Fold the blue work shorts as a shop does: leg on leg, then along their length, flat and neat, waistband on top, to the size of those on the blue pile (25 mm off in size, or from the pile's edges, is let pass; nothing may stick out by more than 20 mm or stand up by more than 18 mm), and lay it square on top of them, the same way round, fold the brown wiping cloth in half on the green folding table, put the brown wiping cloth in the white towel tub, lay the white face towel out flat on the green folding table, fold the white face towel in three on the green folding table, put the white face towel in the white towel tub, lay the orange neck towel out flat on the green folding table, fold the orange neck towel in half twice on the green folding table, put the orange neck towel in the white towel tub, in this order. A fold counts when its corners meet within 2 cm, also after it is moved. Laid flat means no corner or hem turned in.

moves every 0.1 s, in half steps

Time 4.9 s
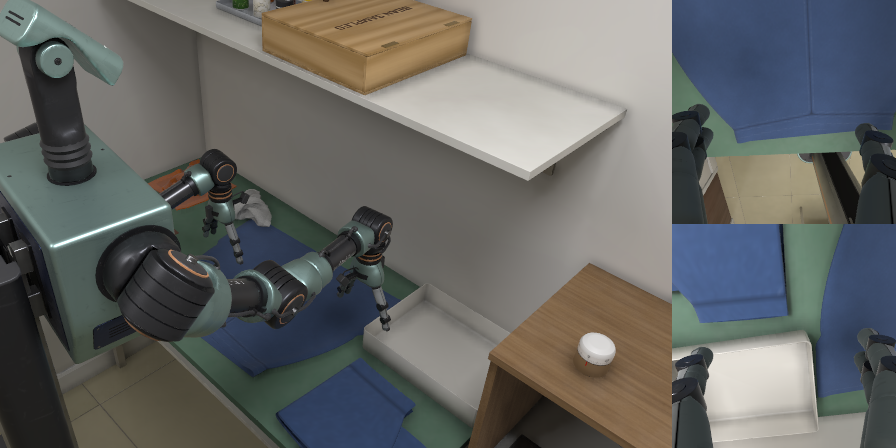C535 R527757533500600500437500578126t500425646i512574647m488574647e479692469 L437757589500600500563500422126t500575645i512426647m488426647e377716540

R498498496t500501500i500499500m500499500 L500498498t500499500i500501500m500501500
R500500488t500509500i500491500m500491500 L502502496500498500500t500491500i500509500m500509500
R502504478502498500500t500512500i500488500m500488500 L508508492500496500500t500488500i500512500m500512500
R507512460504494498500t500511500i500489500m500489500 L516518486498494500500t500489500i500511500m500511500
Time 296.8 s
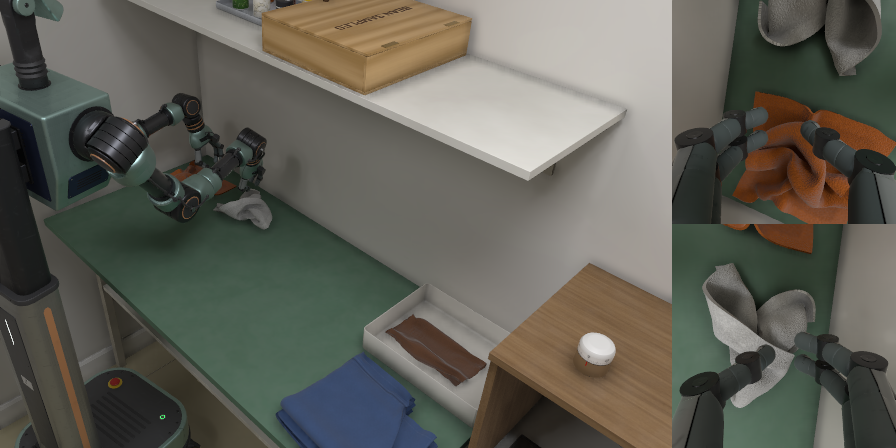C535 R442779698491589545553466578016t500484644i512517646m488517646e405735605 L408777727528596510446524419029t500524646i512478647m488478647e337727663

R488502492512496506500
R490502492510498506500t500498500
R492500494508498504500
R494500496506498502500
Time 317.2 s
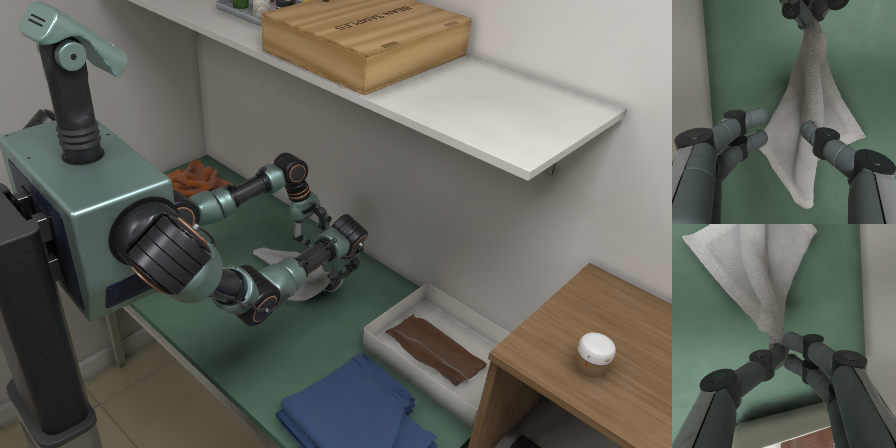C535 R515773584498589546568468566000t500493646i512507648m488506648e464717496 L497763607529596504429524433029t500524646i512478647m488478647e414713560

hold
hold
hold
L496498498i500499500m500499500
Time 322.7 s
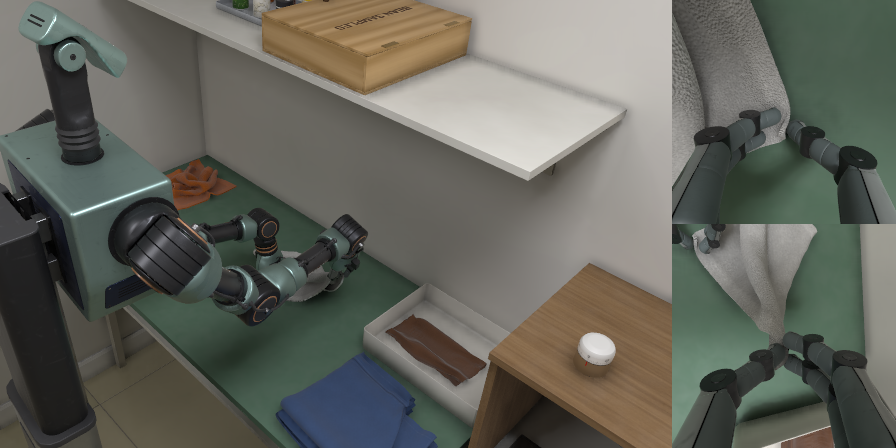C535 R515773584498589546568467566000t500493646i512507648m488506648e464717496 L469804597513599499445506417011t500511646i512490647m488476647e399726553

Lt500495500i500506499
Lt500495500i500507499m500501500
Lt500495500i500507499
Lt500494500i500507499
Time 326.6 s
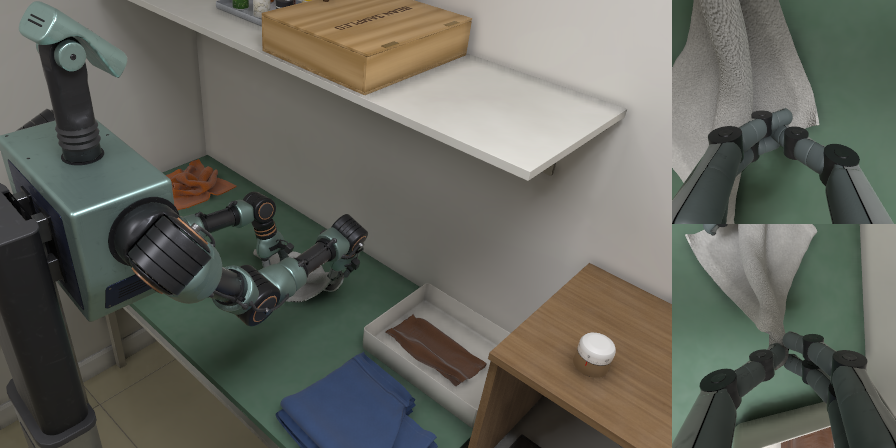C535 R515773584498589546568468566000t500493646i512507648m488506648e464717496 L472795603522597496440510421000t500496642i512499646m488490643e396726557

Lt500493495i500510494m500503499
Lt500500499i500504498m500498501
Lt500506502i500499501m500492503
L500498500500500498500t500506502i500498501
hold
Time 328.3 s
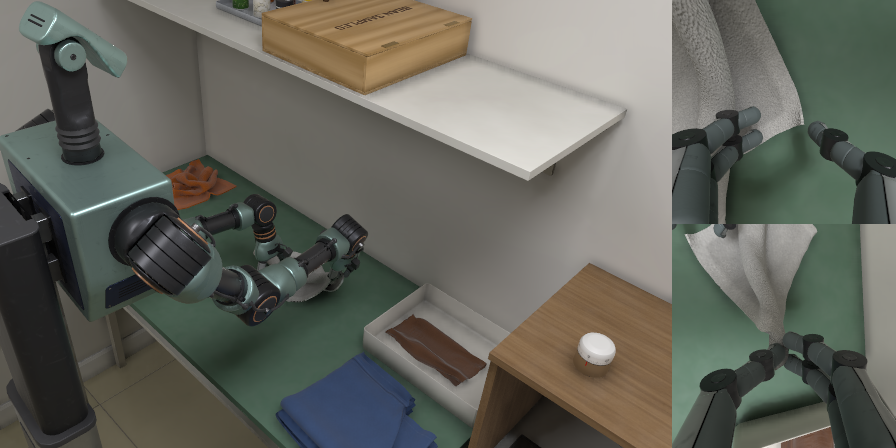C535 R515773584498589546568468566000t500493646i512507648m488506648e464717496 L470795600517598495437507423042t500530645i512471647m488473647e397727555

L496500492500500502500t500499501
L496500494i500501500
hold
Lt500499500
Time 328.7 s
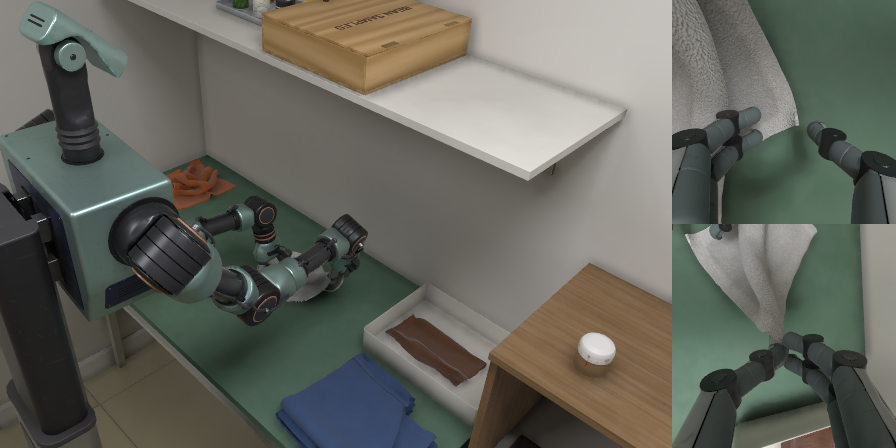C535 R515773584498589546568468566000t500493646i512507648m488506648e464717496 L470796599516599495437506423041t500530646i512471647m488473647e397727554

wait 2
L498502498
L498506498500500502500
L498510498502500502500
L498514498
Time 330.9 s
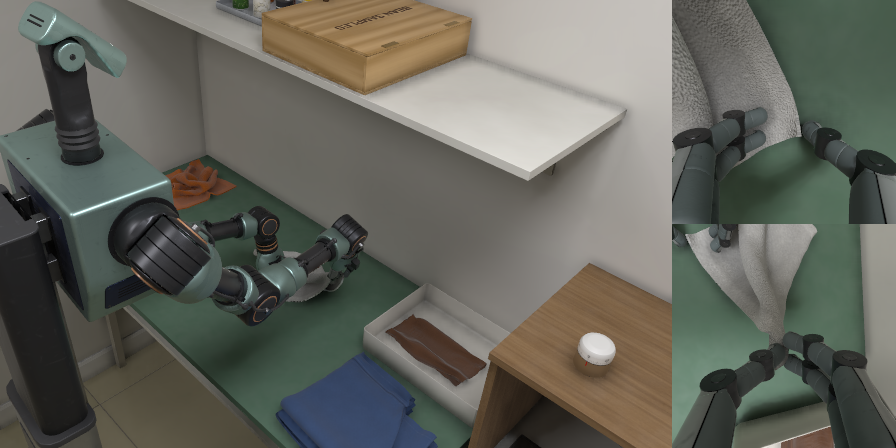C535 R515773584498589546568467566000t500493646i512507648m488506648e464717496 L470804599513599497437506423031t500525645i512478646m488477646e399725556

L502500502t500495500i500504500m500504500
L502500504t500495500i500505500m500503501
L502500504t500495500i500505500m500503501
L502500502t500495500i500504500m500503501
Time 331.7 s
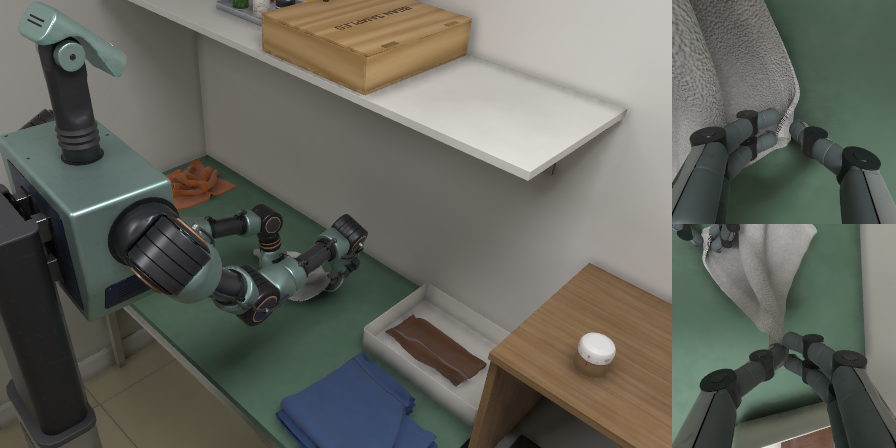C535 R515773584498589546568467566000t500493646i512507648m488506648e464717496 L472804601513599497437506423008t500513646i512488647m488488646e401723558

L502502502t500495500i500505500m500503501
L502500502t500494500i500505500m500503501
Lt500494499i500505500m500503501
Lt500498499i500506500m500504501
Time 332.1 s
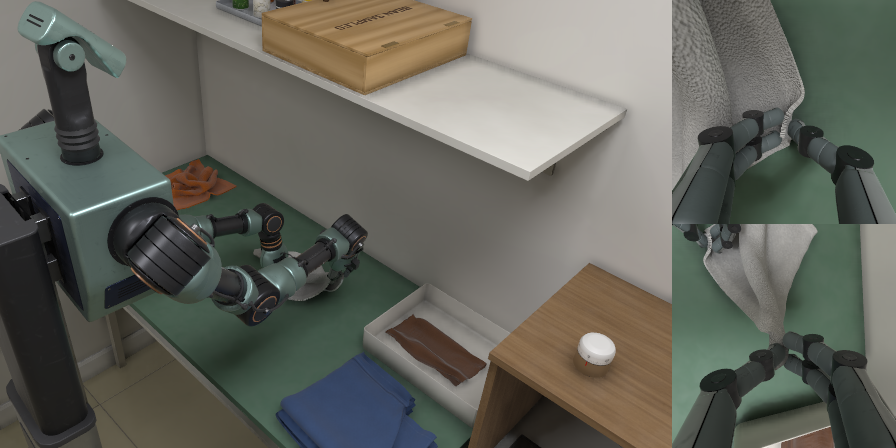C535 R515773584498589546568467566000t500493646i512507648m488506648e464717496 L472804602513599497437506423003t500511647i512492647m488491646e402722559

L498502500i500507499m500505500
Li500507499m500506500
Lt500495498i500503498m500501499
Lt500487495i500508496m500506497
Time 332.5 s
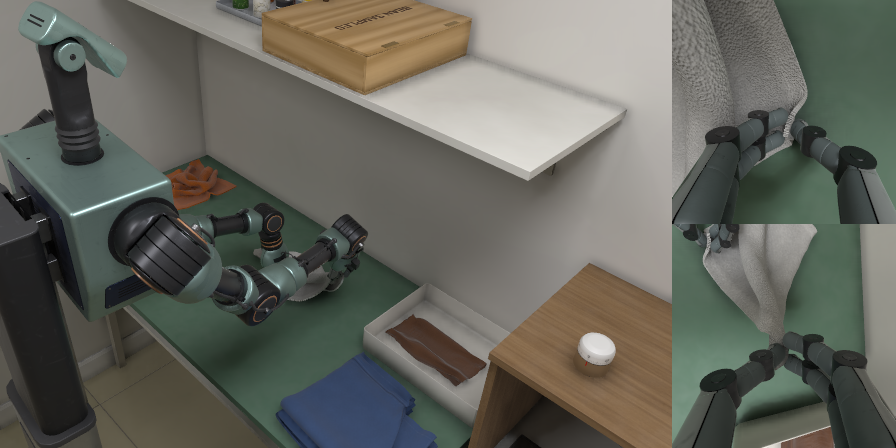C535 R515773584498589546568467566000t500493646i512507648m488506648e464717496 L472803602513599497437506423002t500513647i512495648m488493647e402722560

Lt500480491i500513493m500511494
Lt500476488i500517491m500516493
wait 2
R500496498 L498496500500500498500m500515493
R500492498 L498488504500502496500
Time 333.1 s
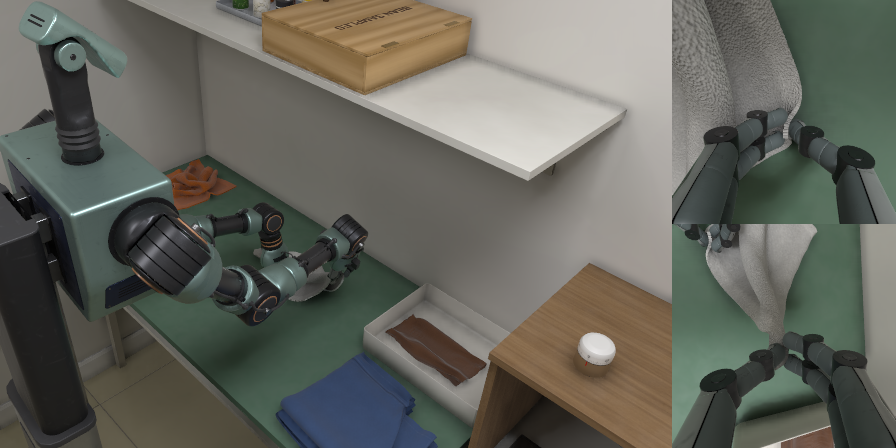C535 R515773584498589546568468566000t500493646i512507648m488506648e464717496 L473803603514599497437507423000t500511646i512495647m488494646e402723559

R504488498500500498500 L500474512498504492500
R504484500 L504464518498504490500
R506480500500500498500 L506456522500504488500
R506478500 L508450524500504488500
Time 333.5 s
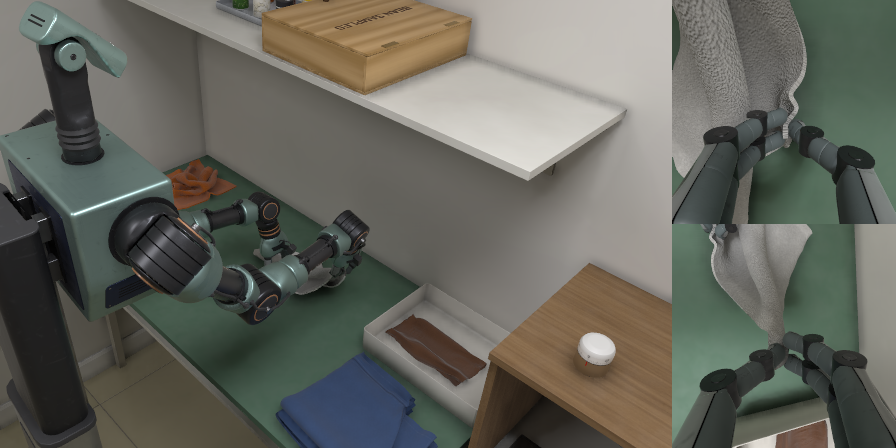C535 R517770584499589546568467566000t500493646i512507648m488506648e465717496 L474795607522598496435511425000t500511646i512495647m488494646e399724561

R508478498498500498500 L508448524500504488500
R508478498 L508448524500504486500
R508476500500500498500 L506450522498504486500
R508474500500500496500 L508448522498504488500
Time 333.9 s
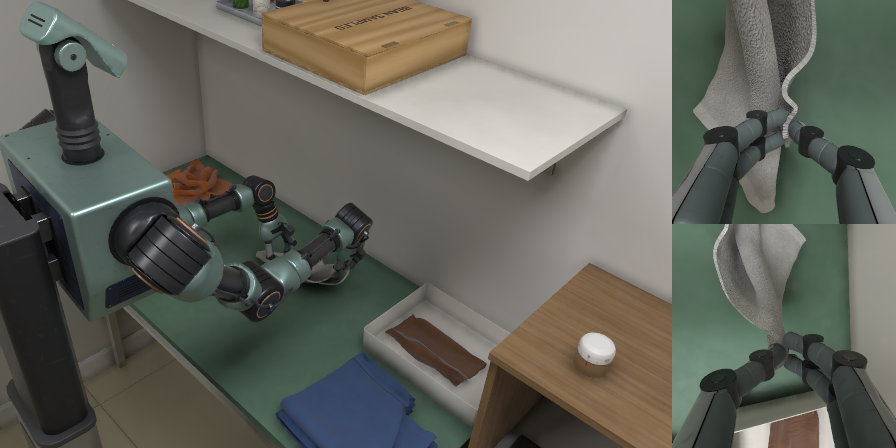C535 R519765584500589545567466566000t500493646i512507648m488506648e466715497 L476784612531595494434517427000t500511646i512495647m488494646e397724564

R506472500 L510448520500504488500
R506472500500502498500 L508450518500504488500
R508472500 L508450518500504490500
R508472502500500498500 L508448518500504490500
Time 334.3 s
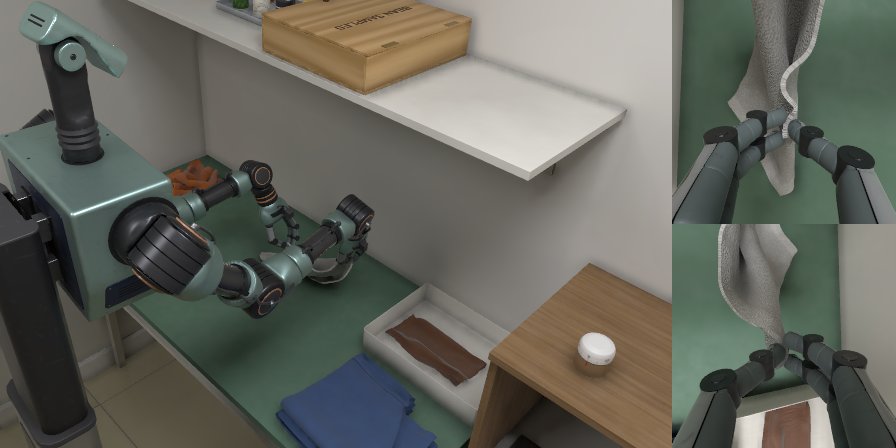C535 R521759585502589545567465565000t500493646i512507648m488506648e466714498 L478774617538592493434522429000t500511646i512495647m488494646e396723568

R508470502 L508446518500502490500
R506468500502500498500 L508446518500502492500
R508466500 L508446518500504492500
R508466500 L508446516500504492500
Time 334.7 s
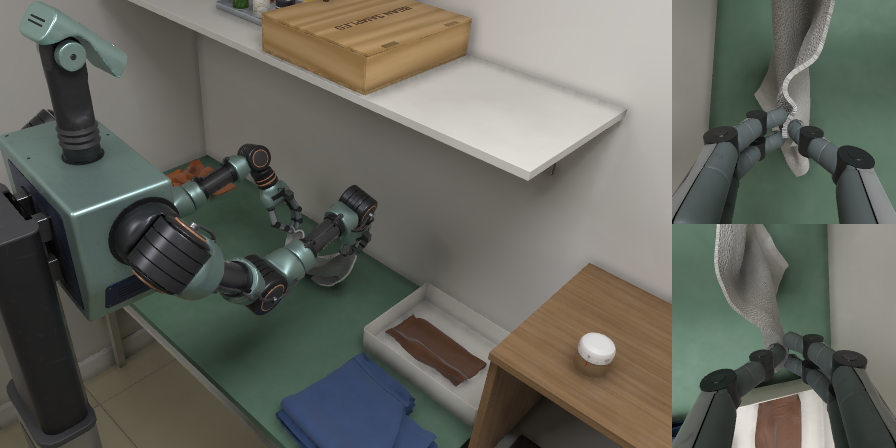C535 R522754585503589546567464565000t500493646i512507648m488506648e468713499 L480764621543590493434526430000t500511646i512494648m488494646e396721572

R508464500502500498500 L506448514500504492500
R508464500 L508446516502502492500
R508462502 L508446516500502492500
R508460502502500498500 L508448514500504492500
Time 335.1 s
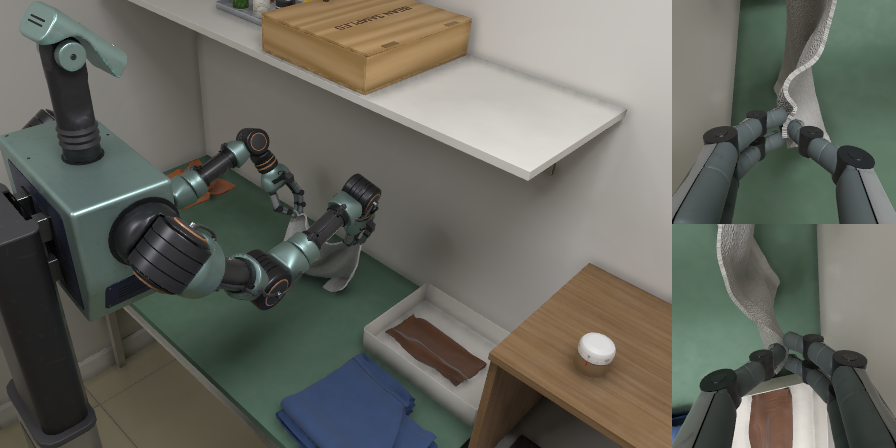C535 R524746586504588547566463565000t500493646i512507648m488506648e470711501 L482752625548587492434530431000t500511646i512494648m488494646e396718576

R508462502 L508446514500504492500
R508460502 L506446512500504492500
R508458502502500498500 L506446512502504492500
R508458500 L508446512502502492500
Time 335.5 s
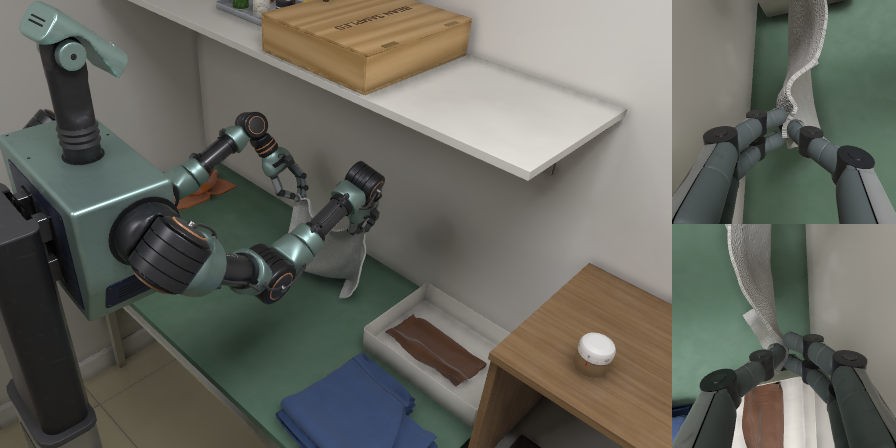C535 R527737587505588548566461564000t500493646i512507648m488506648e472708502 L484740629554584491434535434000t500511646i512494648m488494646e397715581

R508456500 L508444512500502490500
R508456502502500498500 L506446510500504492500
R508458502 L506450510500504492500
R506462502 L506456506500502494500
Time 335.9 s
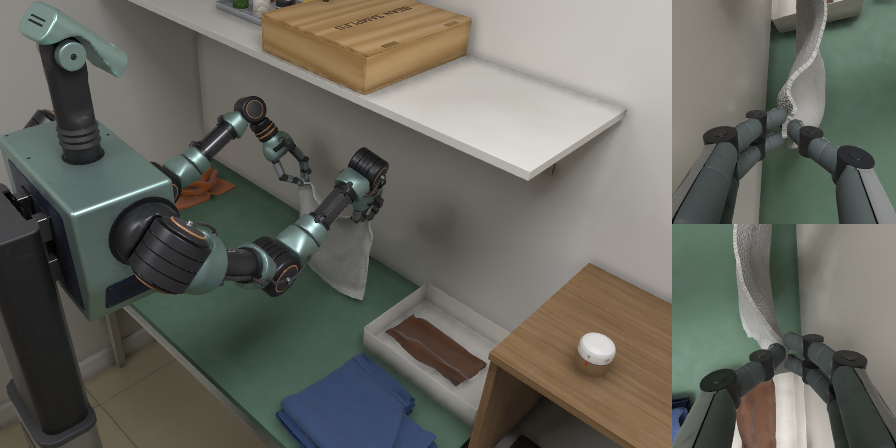C535 R528729588506587549565460564000t500493646i512507648m488506648e474705504 L486730631558581489434539435000t500511646i512494648m488494646e398711585

R504470500 L504464504500502494500
R502480500502500500500 L502474502
R500488498
hold
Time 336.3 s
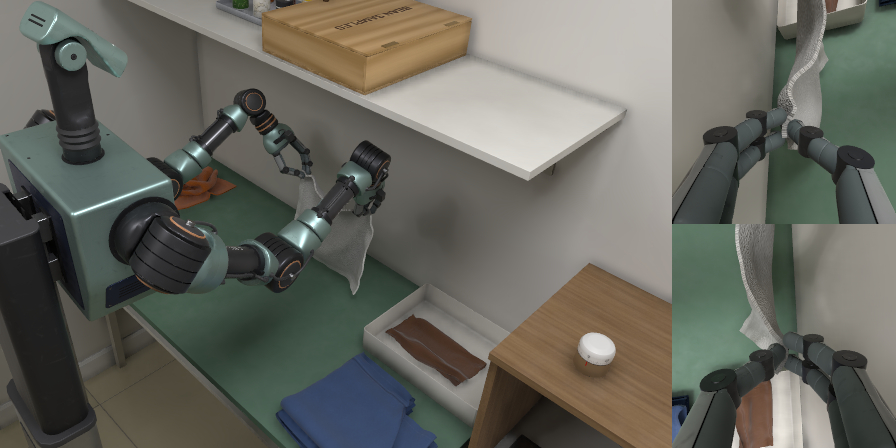C535 R529724589506587549565459564000t500493646i512507648m488506648e476703505 L487725632560579489435540436000t500510646i512494648m488494646e399709587

hold
hold
hold
hold
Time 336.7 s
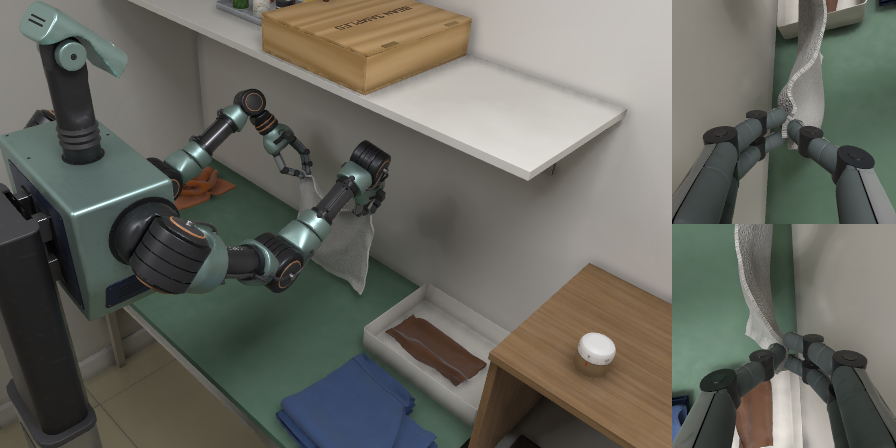C535 R529724589506587549565459564000t500493646i512507648m488506648e476703505 L487725632560579489435540436000t500510646i512494648m488494646e399709587

R500498496 L500496496
hold
hold
hold
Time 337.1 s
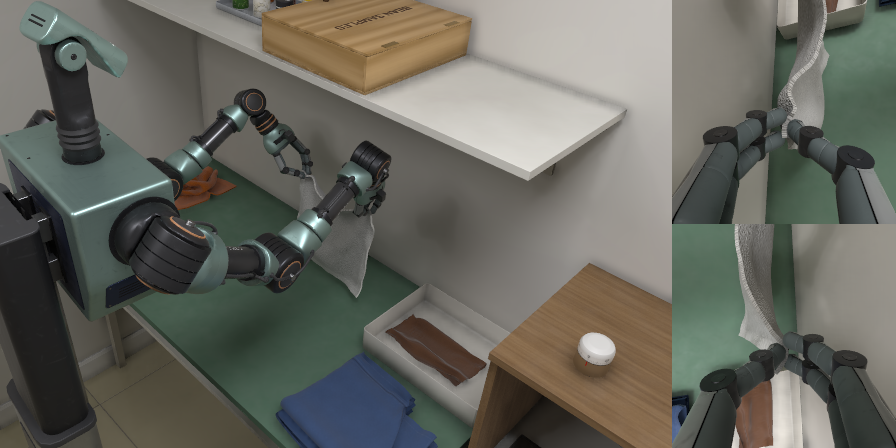C535 R529725589506587549565459564000t500493646i512507648m488506648e476703504 L487725632560579489435540436000t500510646i512494648m488494646e399709587

hold
hold
hold
hold
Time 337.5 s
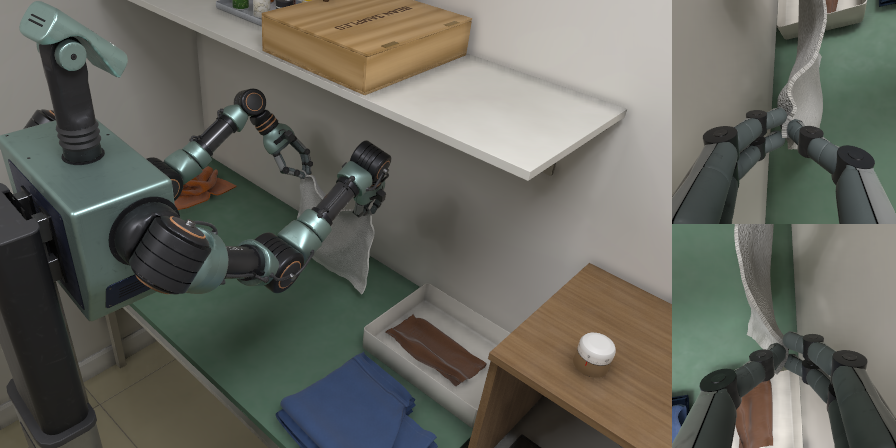C535 R529724589506587549565459564000t500493646i512507648m488506648e476703504 L487724632560579489435540436000t500510646i512494648m488494646e399709587

hold
hold
hold
hold
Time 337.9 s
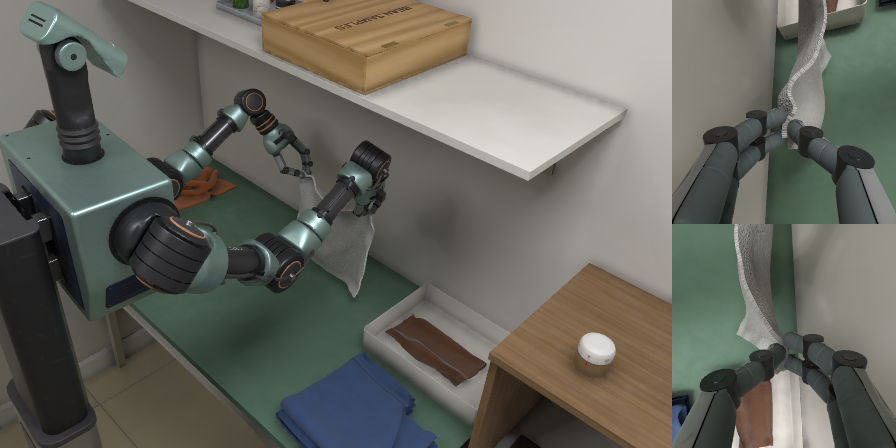C535 R529724589506587549565459564000t500493646i512507648m488506648e476703504 L487724632560579489435540436000t500510646i512494648m488494646e399709587

hold
hold
hold
hold
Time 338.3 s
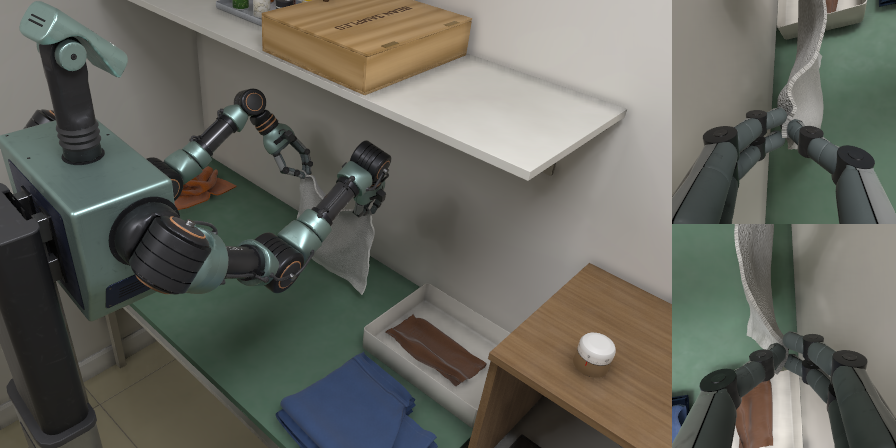C535 R529724589506587549565459564000t500493646i512507648m488506648e476703504 L487725632560579489435540436000t500510646i512494648m488494646e399709587

hold
hold
hold
hold
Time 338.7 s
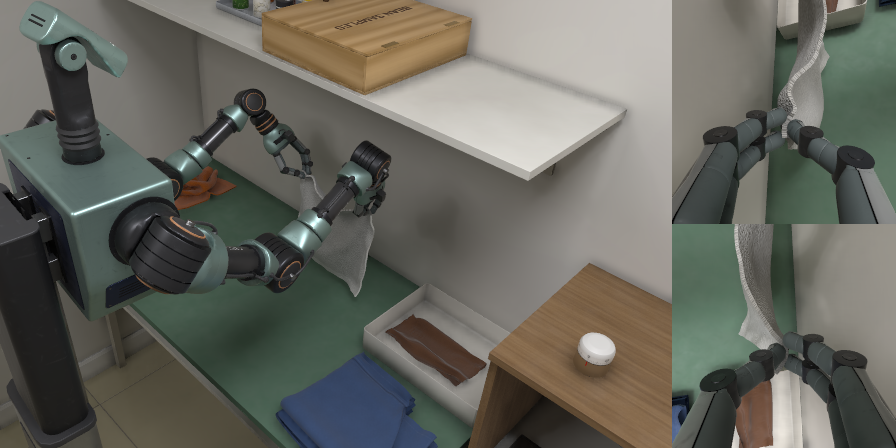C535 R529724589506587549565459564000t500493646i512507648m488506648e476703504 L487725632560579489435540436000t500510646i512494648m488494646e399709587

hold
hold
hold
hold
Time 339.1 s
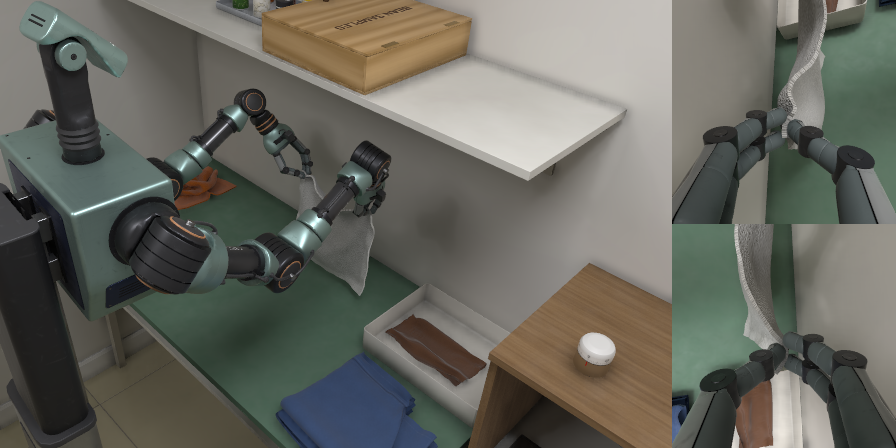C535 R529724589506587549565459564000t500493646i512507648m488506648e476703504 L487725632560579489435540436000t500510646i512494648m488494646e399709587

hold
hold
hold
hold
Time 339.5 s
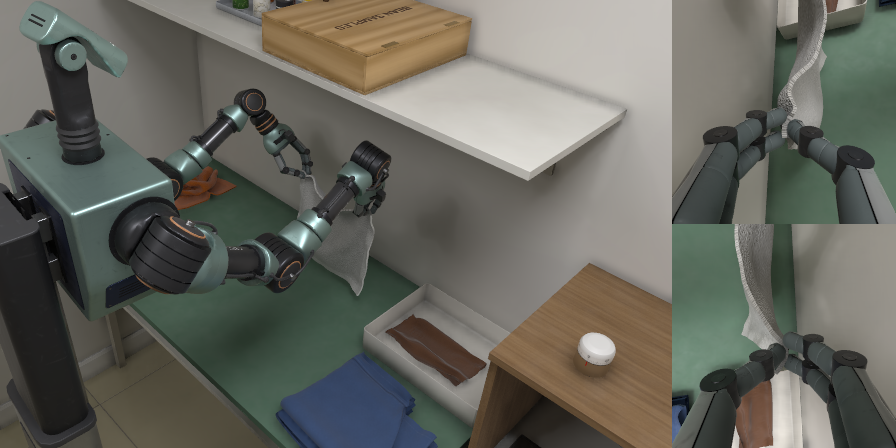C535 R529724589506587549565459564000t500493646i512507648m488506648e476703504 L487725632560579489435540436000t500510646i512494648m488494646e399709587

hold
hold
hold
hold
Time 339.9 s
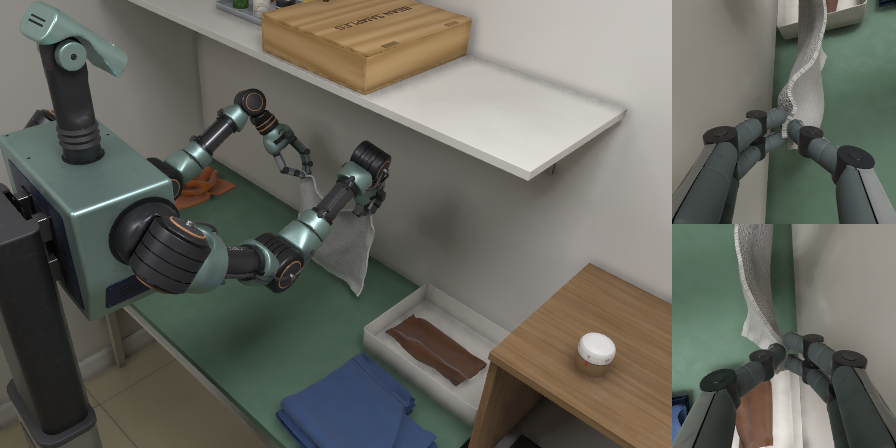C535 R529724589506587549565459564000t500493646i512507648m488506648e476703504 L487725632560579489435540436000t500510646i512494648m488494646e399709587

hold
hold
hold
hold
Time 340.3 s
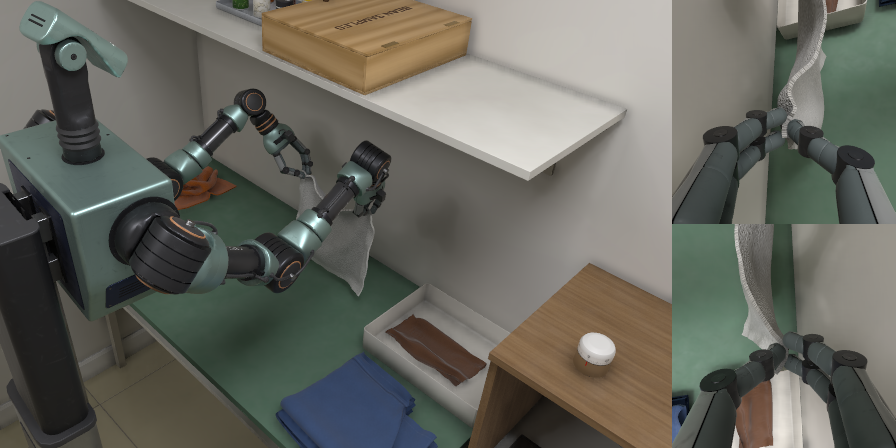C535 R529724589506587549565459564000t500493646i512507648m488506648e476703504 L487725632560579489435540436000t500510646i512494648m488494646e399709587

hold
R502498496 L502498496
R506498492 L506498494 B499502501
R512498488 L514498490 B497504502
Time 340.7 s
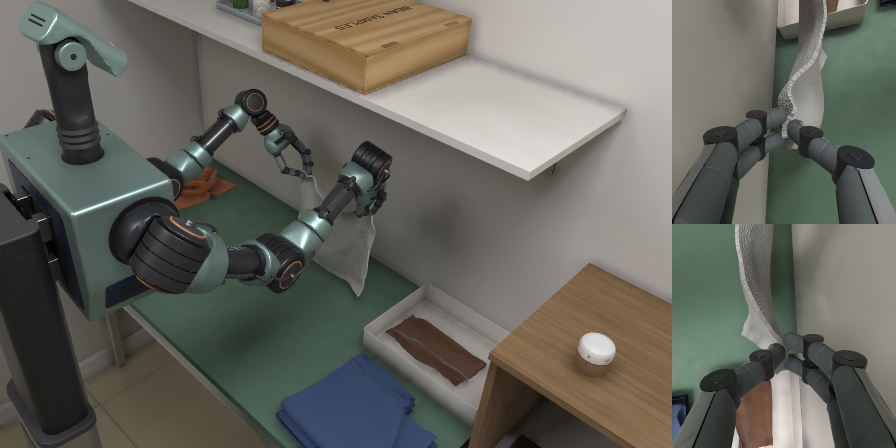C535 R530725588506587549565459564000t500493646i512507648m488506648e476703504 L488725632560579489435540436000t500510646i512494648m488494646e399709586

R518496486 L520496488500502500500 B496507504
R520496484500502500500 L524496486 B495509505
R526498480 L530496485500502498500 B493510505
R530498481500502498500 L534498485500502498500 B492511506
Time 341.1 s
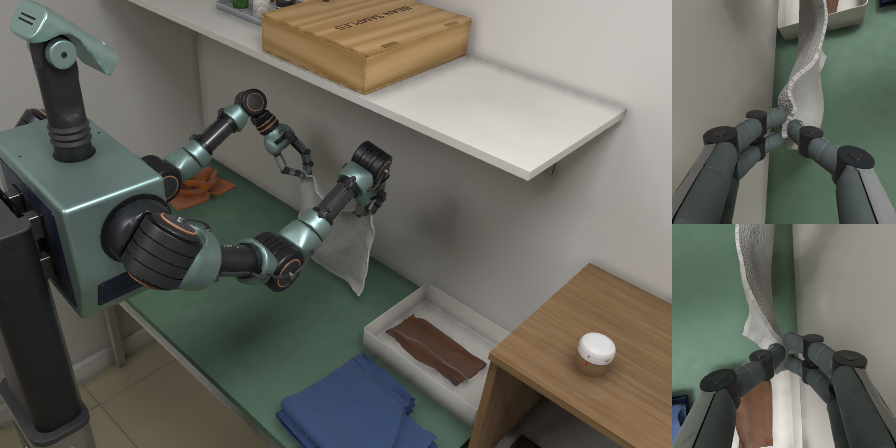C535 R530725588506587549565459564000t500493646i512507648m488506648e475702505 L488725632560579489435540436000t500510646i512494648m488494646e398707586

R536496475500504498500 L540498481502502500500 B492512507
R536498475 L542496479502504500500 B492513507
R538498477500502500500 L542496481 B492513507
R534498479500502500500 L538498483500502500500 B492512507
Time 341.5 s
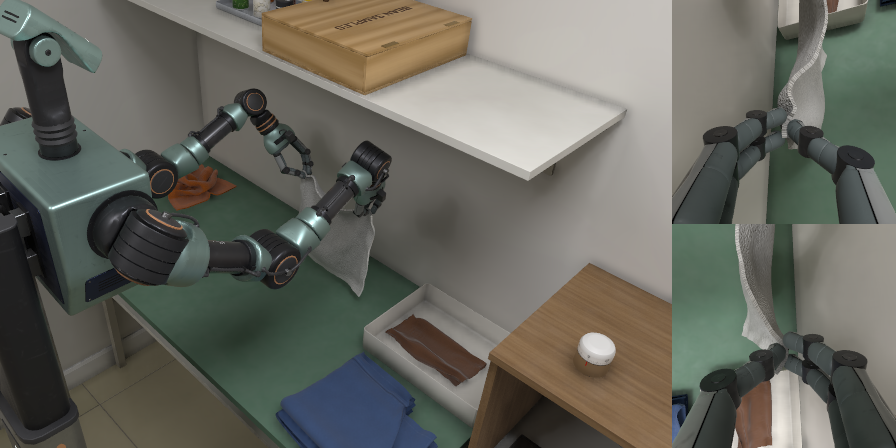C535 R530724589506587549565459564000t500493646i512507648m488506648e474701505 L487724632560579489435541436000t500510646i512494648m488494646e397703586

R534498479500504500500 L536498483500502500500 B493511506
R530498479 L534496483 B494510505
R526496480 L530496483500502500500 B494509505
R522498484500502500500 L524498486 B495508505
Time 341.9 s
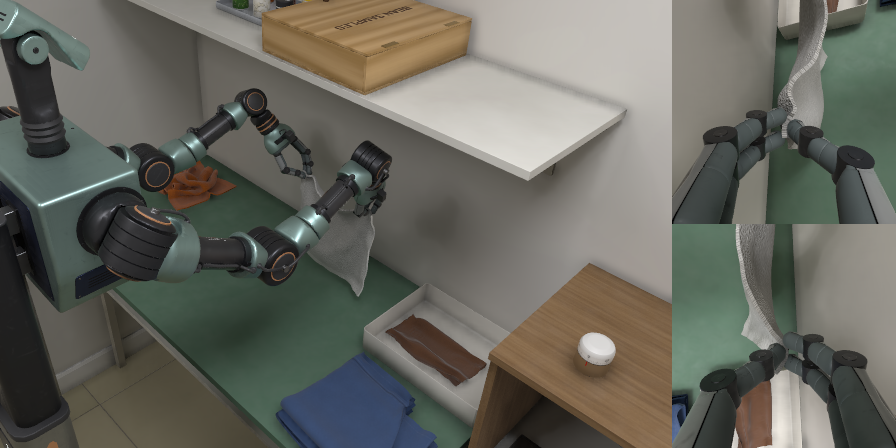C535 R530725589506587549565459564000t500493646i512507648m488506648e473699505 L487725632560579489435540436000t500510646i512494648m488494646e395698586

R514498488 L514498490 B496505503
R508498492 L508496494 B498503502
hold
hold
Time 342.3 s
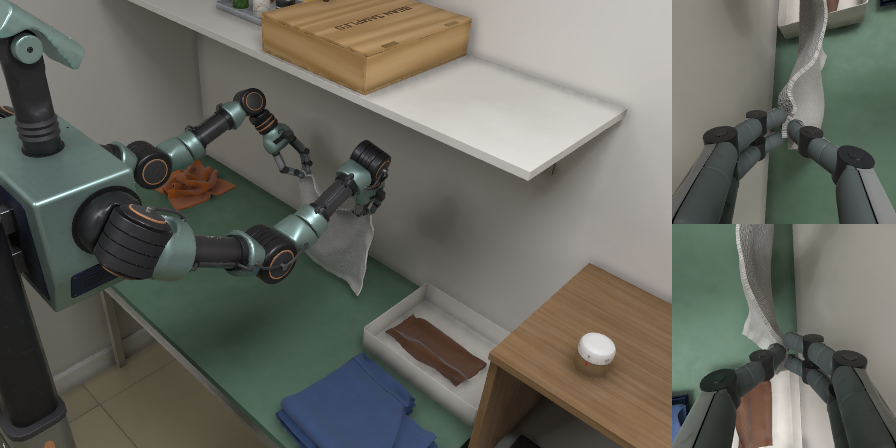C535 R529725589506587549565459564000t500493646i512507648m488506648e472698506 L487724632560579489435540435000t500510646i512494648m488494646e394697586

hold
hold
hold
hold
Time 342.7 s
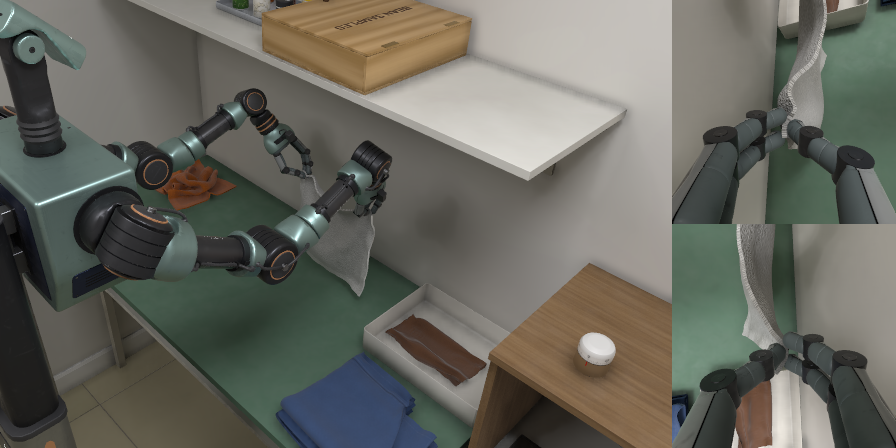C535 R530725589506587549565459564000t500493646i512507648m488506648e472698506 L487724632560579489435540435000t500510646i512494648m488494646e394697586

hold
R500498500502500498500 L498498502502500498500
R502498504 L500500504504500498500
R502500508504500496500 L500502508506500496500
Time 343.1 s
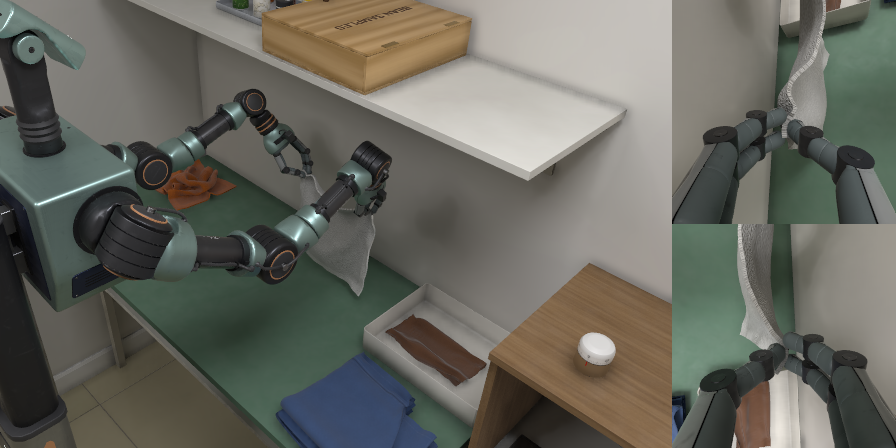C535 R530725590507586550565458564000t500493646i512507648m488506648e472698506 L488725633561579491436542436000t500510646i512494648m488494646e394697586

R502498512508500494500 L502502512506500494500
R504500514510500492500 L502504518508500492500
R506498516510500490500 L502502520510498490500
R506500516510500490500 L502504518510498490500
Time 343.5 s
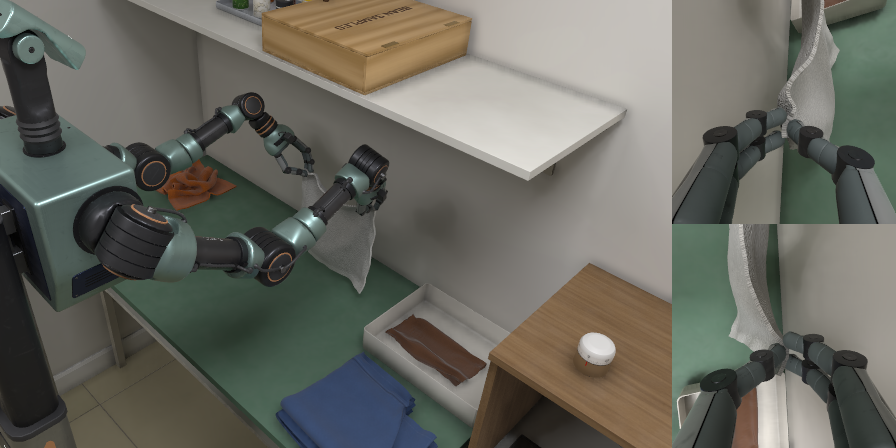C535 R532725593512582556562450561000t500494646i512507648m488506648e471700506 L489726638566575496439550439000t500510646i512494648m488494646e392698587

R506500516510498492500 L502504518510500492500
R506500516510498492500 L502506520510500492500
R506498516510500490500 L504504520510498490500
R506500516510500490500 L502506520510498490500
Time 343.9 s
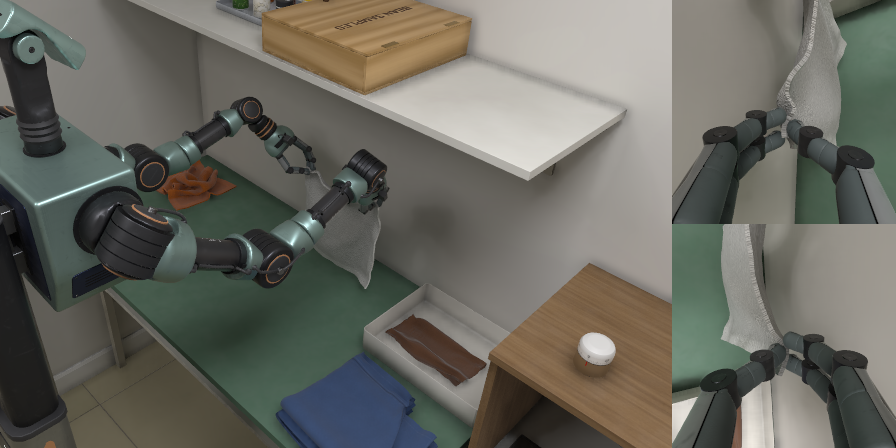C535 R534725598517577562557441557000t500494646i512507648m488506648e470701506 L490728642571571502443558442000t500510646i512494648m488494646e391699587

R506500516510500492500 L502506520510500492500
R506500516510500492500 L502504518510500492500
R506500516510500492500 L504502518510500490500
R506500516510500492500 L504506518510500490500
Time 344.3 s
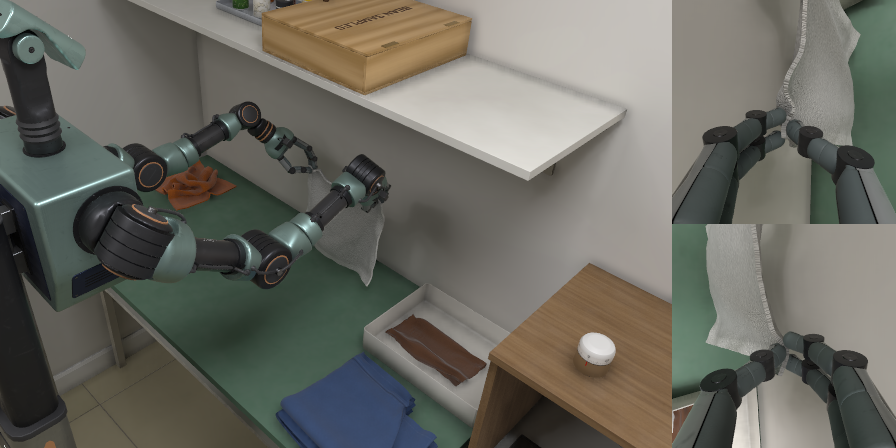C535 R536726602521571567554434553000t500494646i512508648m488506648e469702506 L491729647575566506447566447000t500510646i512494648m488494646e390700588

R506500516510500490500 L504504520510498492500
R506500514508498490500 L502504518510498492500
R504498512508500492500 L500502514508500492500
R504496508506500496500 L500502510506500494500
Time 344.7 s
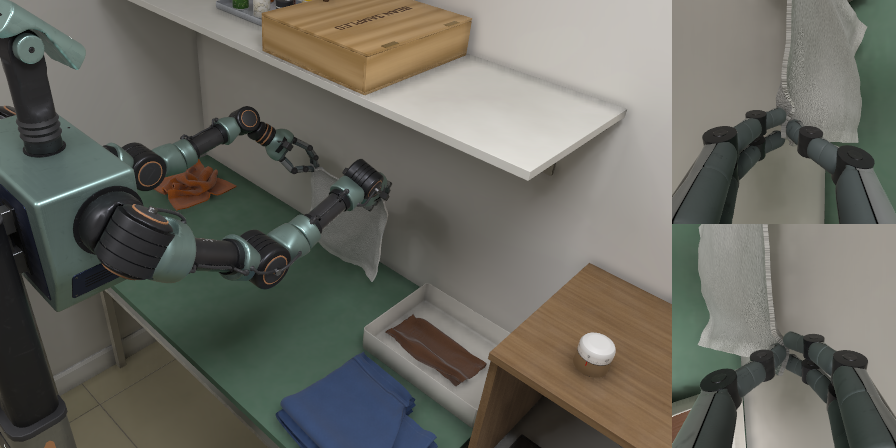C535 R537726605525566571550428549000t500494646i512508648m488506648e469702506 L492731651578561510450572451000t500510646i512494648m488494646e389699589

R502498504504500496500 L500498506
hold
L498498498502500500500
hold
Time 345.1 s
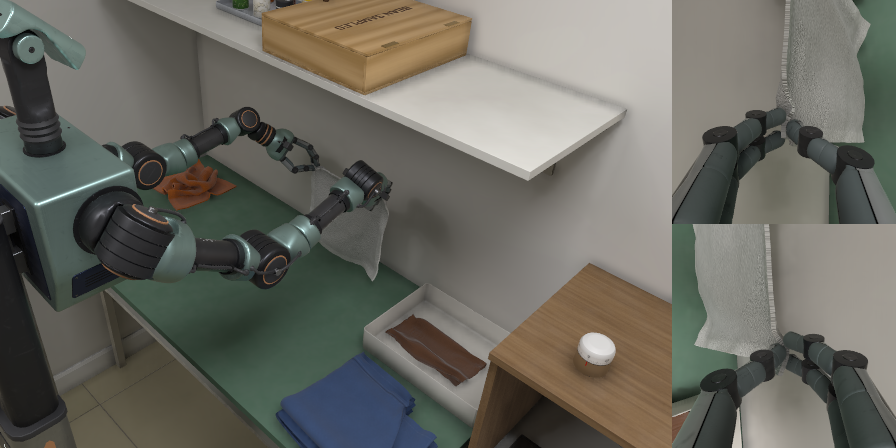C535 R538726606526564572548427548000t500494646i512508648m488506648e469702506 L493731653579560512451573452000t500510646i512494648m488494646e389699589

hold
hold
hold
L496496496
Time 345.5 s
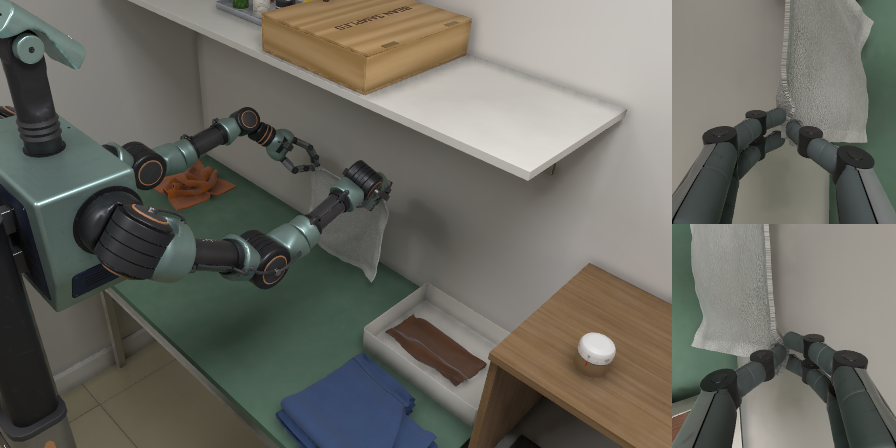C535 R538726606526564572548427548000t500494646i512508648m488506648e469702506 L493731652579560512451573452000t500510646i512494648m488494646e389699589

hold
L496496496
hold
hold
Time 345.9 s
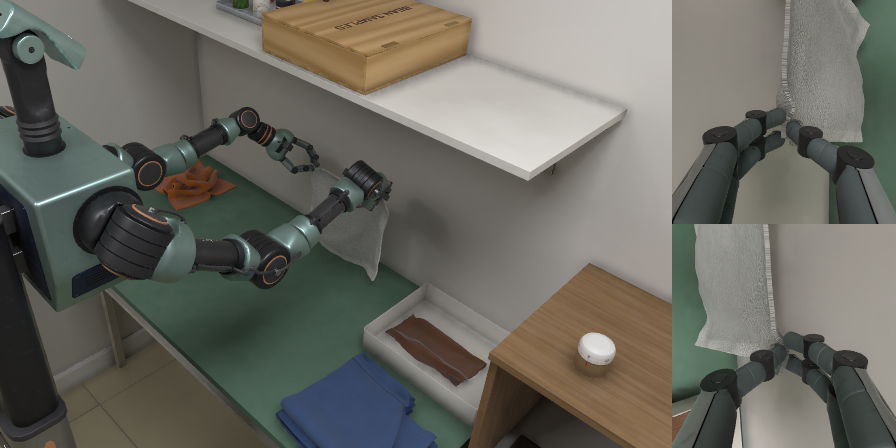C535 R538726606526564572548427548000t500494646i512508648m488506648e469702506 L493731652579560512451573452000t500510646i512494648m488494646e389699589

hold
hold
hold
hold
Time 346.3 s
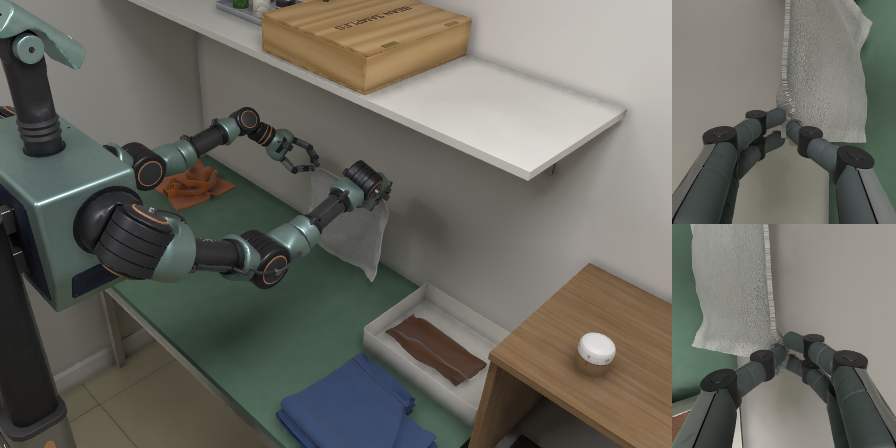C535 R538726606526564572548427548000t500494646i512508648m488506648e469702506 L493731652579560512451573452000t500510646i512494648m488494646e389699589

hold
hold
hold
hold
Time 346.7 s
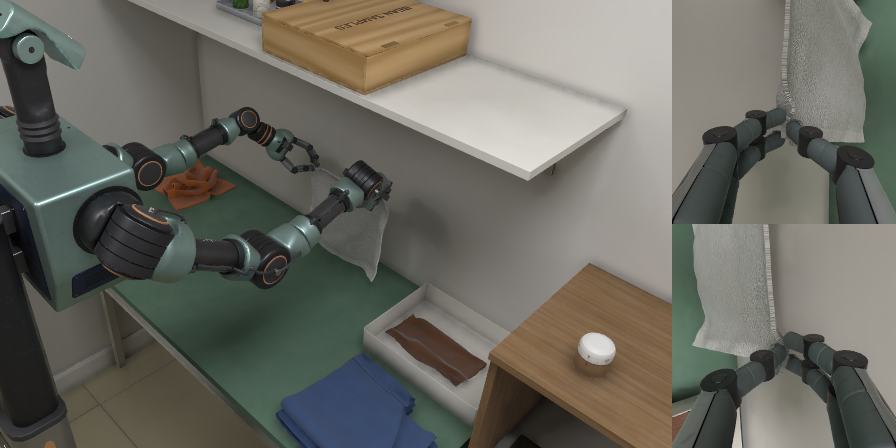C535 R538726606526564572548427548000t500494646i512508648m488506648e469702506 L493731652579560512451573452000t500510646i512494648m488494646e389699589

hold
hold
hold
R496504498500500502500 L496502496
R496510498 L496510496498500500500
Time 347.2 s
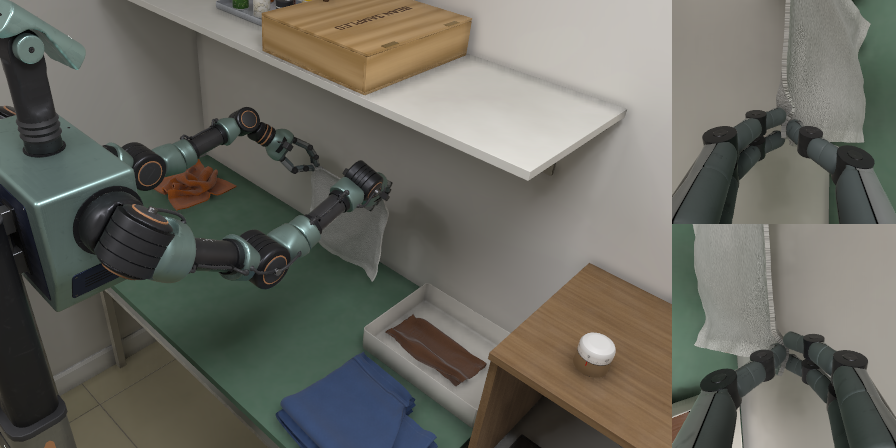C535 R538727606525564572549427548000t500494646i512508648m488506648e469702506 L492731652579560512451573452000t500510646i512494648m488494646e389700589

R494516494498500502500 L494518494498500502500
R492524492 L492522492498500502500
R490526490496500502500 L490524488496500504500
R486526486496500504500 L486524486
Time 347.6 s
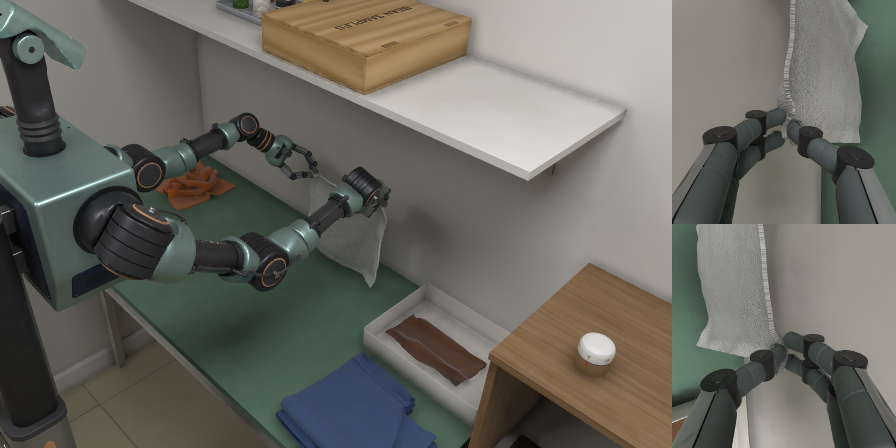C535 R537732605524566571550429549000t500494646i512508648m488506648e468703506 L491736651578562510450571451000t500510646i512494648m488494646e389700588

R482522482496500504500 L482522482498500504500
R478520478496500504500 L478520478496500504500
R474516476 L476514476496500502500
R474516476498500504500 L474516476496500502500
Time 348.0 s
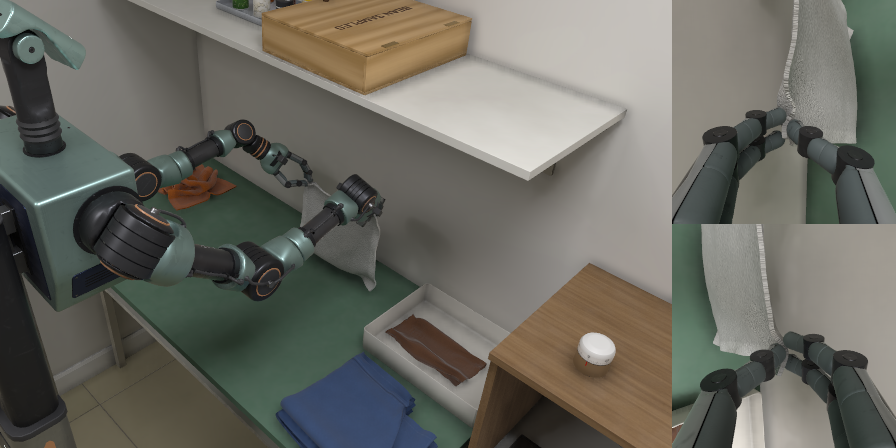C535 R533737601522568569552431551000t500494646i512508648m488506648e465709503 L487741647576564509448569449000t500510646i512494648m488494646e385706585

R476518476496500504500 L476516476496500504500
R478520476496500504500 L478518478498500504500
R478520478496498504500 L480520478498500504500
R478520480 L480518478496500504500
